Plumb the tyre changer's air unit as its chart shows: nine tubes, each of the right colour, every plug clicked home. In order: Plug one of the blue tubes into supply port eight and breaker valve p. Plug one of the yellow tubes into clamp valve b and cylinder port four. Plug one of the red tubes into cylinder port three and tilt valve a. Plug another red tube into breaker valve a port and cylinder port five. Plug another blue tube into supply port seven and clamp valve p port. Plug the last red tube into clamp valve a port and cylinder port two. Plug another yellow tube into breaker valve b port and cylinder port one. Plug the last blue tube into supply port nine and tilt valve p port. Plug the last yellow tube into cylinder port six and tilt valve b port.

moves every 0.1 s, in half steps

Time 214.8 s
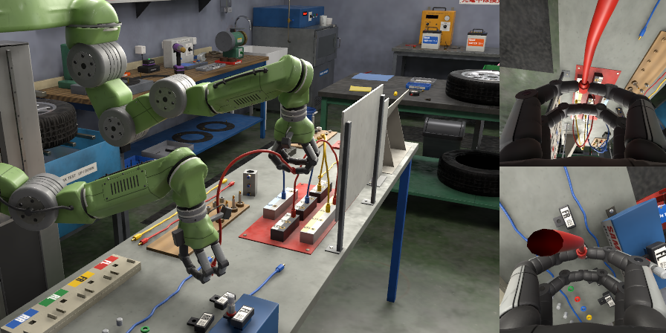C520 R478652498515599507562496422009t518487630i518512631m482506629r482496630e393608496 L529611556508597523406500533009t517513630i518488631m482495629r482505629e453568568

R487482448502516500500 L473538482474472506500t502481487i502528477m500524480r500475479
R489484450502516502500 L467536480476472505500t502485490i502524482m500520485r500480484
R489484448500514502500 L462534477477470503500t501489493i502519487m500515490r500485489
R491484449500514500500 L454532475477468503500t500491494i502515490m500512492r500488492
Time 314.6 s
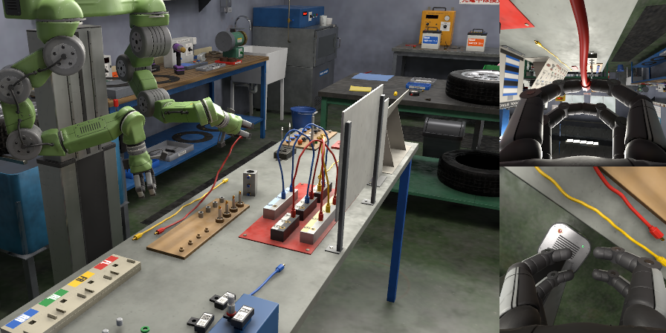C520 R420666645520598503515500401028t518479631i518522631m482521631r482479630e335615620 L497627707552546572419500558009t520516631i518491632m482495630r482505631e412606718

R542496552503488484500 L528396502510524490500
R542496552503486484500 L528396504510526492500
R544496553503486484500 L529396507510528492500
R544496553506488483500 L529398508508532492500
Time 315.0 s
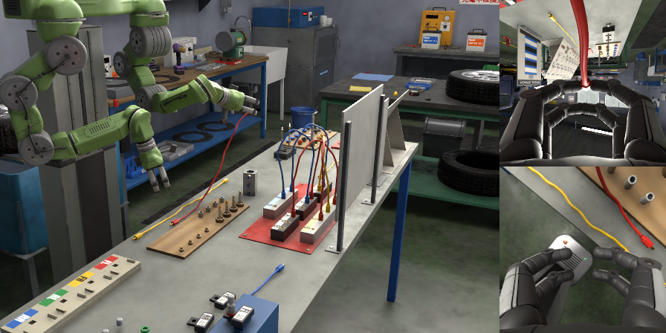C520 R430665656530595507525499403028t518479631i518522631m482521631r482479630e343618618 L503605708567538564431500572009t520516631i518491632m482495630r482505631e410603720

R542496552506488483500 L528398510506534491500
R542496552506486483500 L526396510506536491500
R542496550506486483500 L526400512506534491500
R539496546505488485500 L524406512504532493500
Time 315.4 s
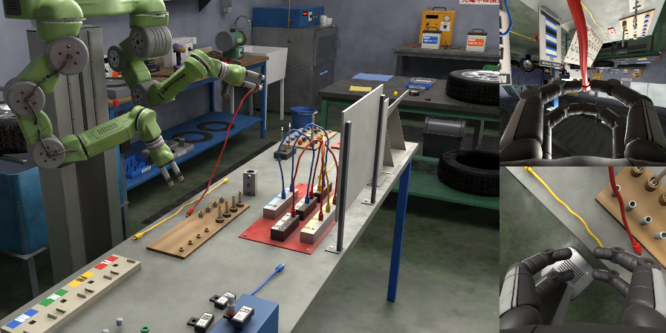C520 R439664668540591514534500406028t518479631i518522631m482521631r482479630e349621620 L510583710583532546451500587009t520516631i518491632m482495630r482505631e406600723

R536496541505490487500 L521414509504530493500
R531496538507490487500 L517422506504524493500
R526498532507492489500 L513432505503520495500
R523498528504492491500 L509442504501516496500
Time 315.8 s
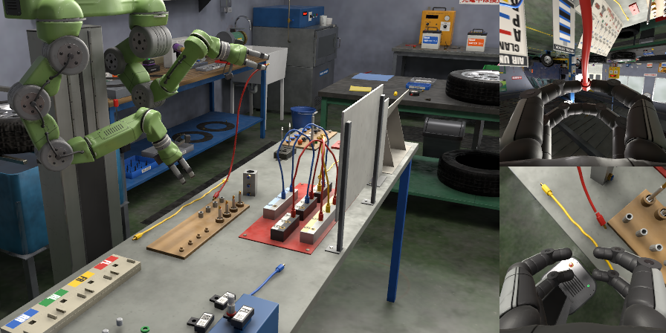C520 R446663676547586520540500408028t518479631i518522631m482521631r482479630e354623622 L514566711591527531468500595009t520516631i518491632m482495630r482505631e408600721

R519498523504494493500 L505452503500510498500
R513498517503496495500 L503462503500506498500
R510498512503496497500 L502472500
R506498508501496496500 L500480500
